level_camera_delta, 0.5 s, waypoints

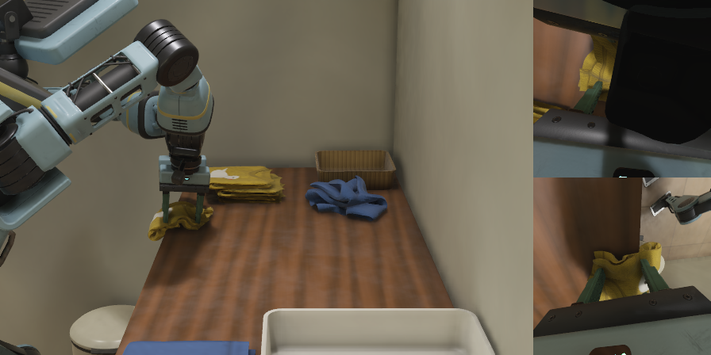R -205 626 1702, -12 99 8, -98 -11 -14, 63. L -211 628 1784, -3 100 -9, -99 -4 -13, 67. Base. Camera 649, 0 30 95, 100 2 0

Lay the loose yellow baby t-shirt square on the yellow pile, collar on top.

R505503499500500501501 L504503501500500501501 B500500500
